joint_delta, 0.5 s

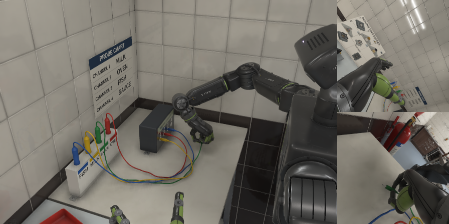R joints 88 51 -109 82 -75 102 18, 405 -357 26, 3 5 -100, -98 -19 -4, 0, tips 17 36 105, 19 57 108, 6 45 64, -10 42 57, -22 42 52. L joints -9 33 68 137 96 -68 83, 325 367 378, 56 -82 13, -83 -55 11, 96, tips 15 12 123, 21 -106 124, 4 -106 125, -13 -107 122, -28 -104 102. Torso joints 436. Base. Camera 147 741 797, 31 -82 -48, -94 -35 1

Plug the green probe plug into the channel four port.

R529547514551427487313500t504519488i505482487m500500499r500500500l501499501 B500500500
